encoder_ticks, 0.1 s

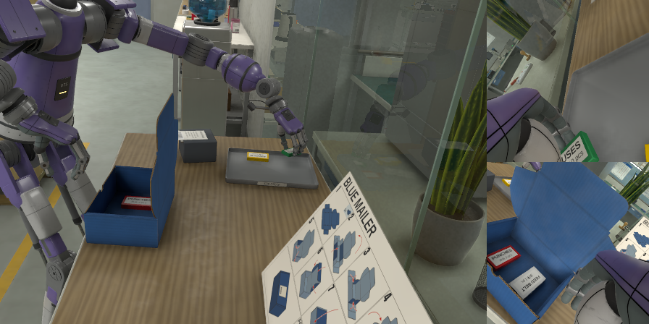R joints 54 107 -47 127 106 -33 -21, 369 -328 194, 0 0 -100, 79 62 1, 35, tips 15 22 124, 21 72 126, 4 71 125, -13 72 122. L joints 85 51 -76 57 90 -32 -36, 645 394 49, 17 18 -97, -87 49 -6, 35, tips 15 -19 124, 21 -69 125, 4 -69 125, -12 -63 122. Torso joints 452. Base. Camera 1042 -941 636, -35 83 -42, 90 42 8
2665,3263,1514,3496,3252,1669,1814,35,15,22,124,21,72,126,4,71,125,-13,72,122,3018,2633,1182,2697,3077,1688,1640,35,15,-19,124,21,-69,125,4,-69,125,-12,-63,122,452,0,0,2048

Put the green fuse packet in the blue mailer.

2666,3265,1515,3497,3254,1668,1814,35,15,21,124,21,72,126,4,71,125,-13,73,122,3042,2641,1148,2706,3092,1692,1648,20,16,-28,123,21,-65,124,4,-64,124,-12,-64,122,452,0,0,2048
